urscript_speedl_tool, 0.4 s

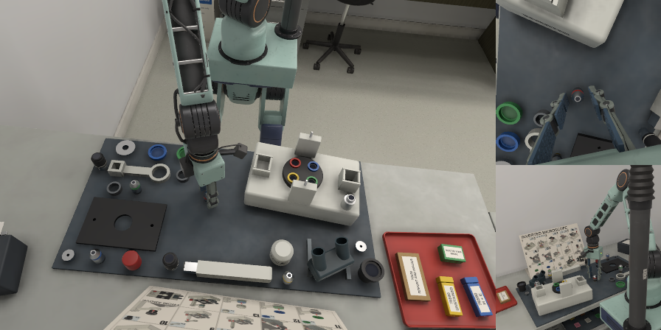R -64 722 397, 0 100 0, 44 0 -90, 44. Base. Camera 767, 4 83 56, 100 -5 0

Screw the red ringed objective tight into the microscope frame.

speedl(in_tool([0.001, -0.002, 0.001, 0.00, 0.00, 0.00]), a=5)
rq_move(219)
set_base([0.000, 0.000, 0.000])
